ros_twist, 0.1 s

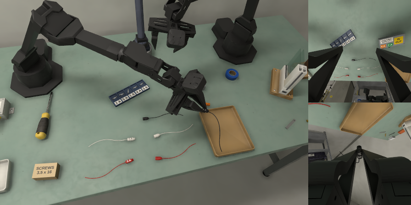R 456 103 169, 46 68 -58, -67 69 27, 10. L 210 43 209, -5 -14 -99, 24 96 -15, 66. Camera 755 -154 719, -54 17 -83, 24 97 4

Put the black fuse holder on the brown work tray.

right_twist: {linear: {x: -0.090, y: 0.196, z: -0.079}, angular: {x: -0.25, y: -0.32, z: 0.43}}
right_gripper: {position: 0.000}
left_twist: {linear: {x: 0.001, y: 0.092, z: 0.086}, angular: {x: -0.01, y: 0.00, z: 0.03}}
left_gripper: {position: 0.066}
